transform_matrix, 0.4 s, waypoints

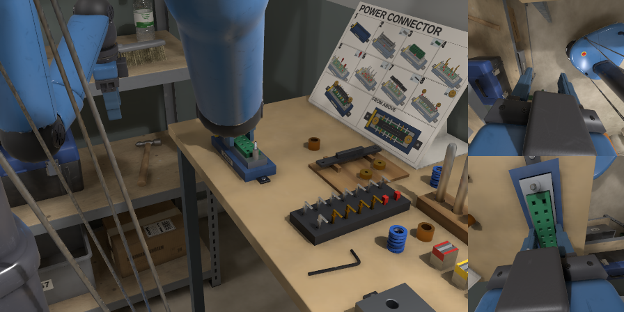R 484 137 49, 0 0 -100, -93 37 0, 39. L 323 383 105, 9 6 -99, -56 -82 -10, 54. Base. Camera -201 -511 545, 62 60 -50, 69 -72 -2
right matrix: -0.371 -0.929 0.001 0.484 -0.929 0.371 -0.001 0.137 0.000 -0.002 -1.000 0.049; gripper: 0.039
left matrix: 0.823 -0.561 0.090 0.323 -0.567 -0.822 0.061 0.383 0.040 -0.101 -0.994 0.105; gripper: 0.054
base: 0.000 0.000 0.000

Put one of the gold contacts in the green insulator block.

right matrix: -0.376 -0.927 0.002 0.484 -0.927 0.376 0.007 0.138 -0.008 0.000 -1.000 0.054; gripper: 0.049
left matrix: 0.823 -0.561 0.090 0.325 -0.567 -0.822 0.061 0.383 0.040 -0.101 -0.994 0.105
